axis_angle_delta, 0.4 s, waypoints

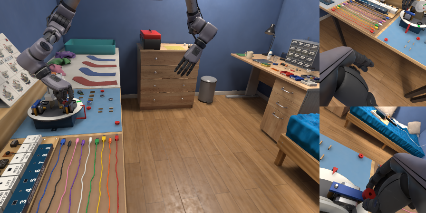R 327 -382 142, 0 2 -100, 24 97 2, 15, tips 15 29 125, 22 60 125, 5 57 125, -12 43 56, -28 40 51. L 180 210 268, -53 -26 -81, -77 55 32, 96, tips 15 12 123, 26 -105 124, 5 -106 125, -16 -106 122, -40 -102 103. Base. Camera 1215 -127 568, -87 19 -46, 19 98 5

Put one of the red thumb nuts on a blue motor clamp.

right position: 0.0 -0.2 -0.2; rotation: -0.06 -0.05 -1.00 48.4; gripper: 0.0; thumb: 0.3 2.6 -0.9; index: -0.1 -1.4 -0.5; middle: 0.0 -1.2 -0.6; ring: 0.0 0.0 0.0; little: 0.0 -0.1 0.0
left position: 0.0 0.0 0.0; rotation: 0.94 -0.15 -0.29 0.1
base: 0.0 0.0 0.0
